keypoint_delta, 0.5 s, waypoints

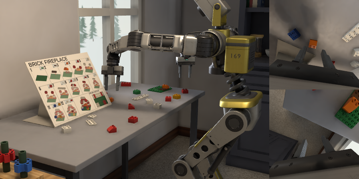R 318 407 2199, 0 100 0, -99 0 -14, 50. L -122 410 1842, -4 97 -23, 98 -1 -22, 50. Base. Camera 479, 0 22 98, 100 0 0

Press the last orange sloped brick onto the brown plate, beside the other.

R500500500 L493517495499501500499500499 B500500500
